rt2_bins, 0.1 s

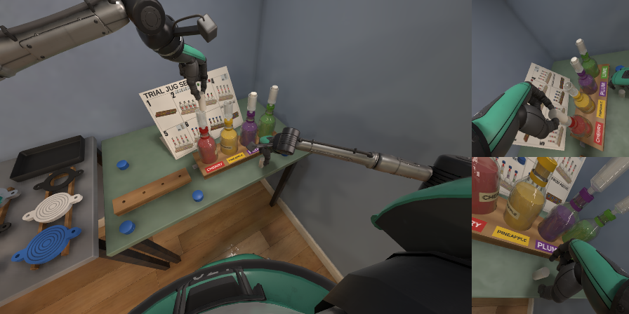R 476 -239 62, 0 0 -100, 100 -8 0, 34, tips 15 13 124, 15 80 125, 6 44 74, -10 40 66, -21 39 60. L 538 -27 339, 1 -1 -100, -86 52 -1, 7, tips 15 -31 124, 17 -62 125, 6 -45 63, -10 -43 56, -22 -42 51. Base. Head -14 48. Camera 102 -20 572, 61 -17 -78, -24 -97 1

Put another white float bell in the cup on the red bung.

0 128 128 128 128 128 128 165 128 128 128 128 128 128 128 128 128 128 128 128 128 128 128 133 131 124 129 128 134 255 128 128 128 128 128 128 128 128 128 128 128 128 128 128 128 128 128 128 128 128
